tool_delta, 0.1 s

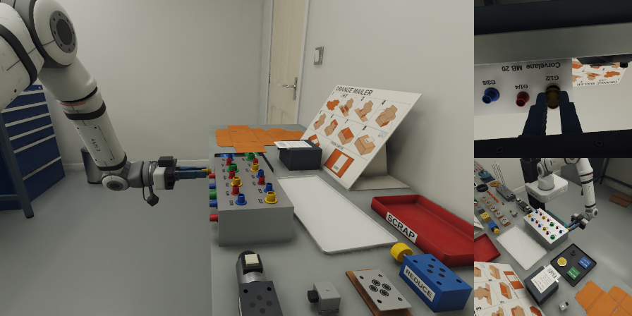R -95 266 613, 99 0 11, -11 1 99, 14. Base. Camera 1114, 0 34 94, 100 -1 0

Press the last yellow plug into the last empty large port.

R499500513500500500486 B500500500
